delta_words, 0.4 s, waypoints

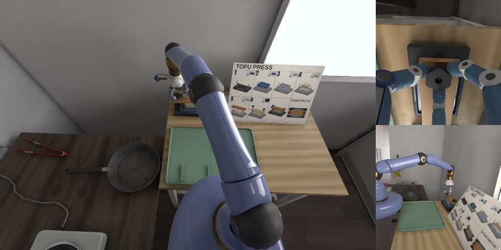R -57 670 646, 0 100 0, 50 0 87, 27, tips 0 -22 146, 20 9 146, -18 11 146. Base. Camera 774, 0 83 56, 100 0 0

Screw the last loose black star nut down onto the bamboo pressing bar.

R away 1 cw 1 open 10t500494500i505504501m495502501 B500500500
